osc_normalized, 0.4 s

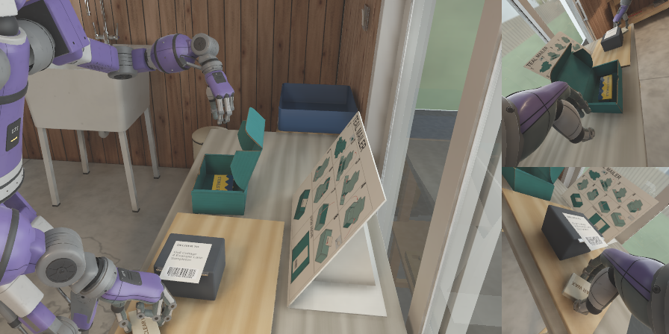R 452 -329 29, 3 1 -100, 88 48 3, 40, tips 15 15 124, 24 69 126, 6 70 125, -10 42 56. L 468 357 157, 0 0 -100, -61 79 0, 29, tips 15 -25 124, 24 -69 125, 6 -69 125, -10 -40 66. Base. Camera 700 -872 646, -9 88 -47, 99 11 1

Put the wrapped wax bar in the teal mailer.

[-0.001, 0.000, 0.217, 0.000, 0.000, 0.000, 0.48, 0.000, 0.000, 0.000, 0.000, 0.000, 0.000, 0.000, 0.000, 0.000, 0.000, 0.006, -0.003, 0.000, 0.000, 0.000, 0.000, 0.000, 0.000, 0.39, 0.000, 0.000, 0.000, 0.000, 0.000, 0.000, 0.000, 0.000, 0.000, 0.000, 0.000, 0.000, 0.000, 0.000, 0.000]
